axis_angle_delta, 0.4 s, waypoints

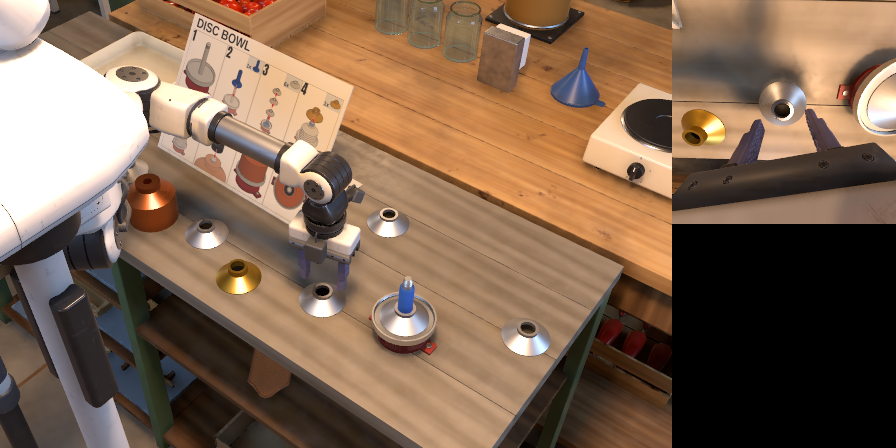R 596 -125 65, -1 1 -100, 25 -97 -1, 58. Base. Camera -151 -725 1087, 58 44 -68, 62 -79 1

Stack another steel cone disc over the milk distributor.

position: 0.0 0.3 -2.0; rotation: 0.97 -0.20 -0.12 0.1
base: 0.0 0.0 0.0
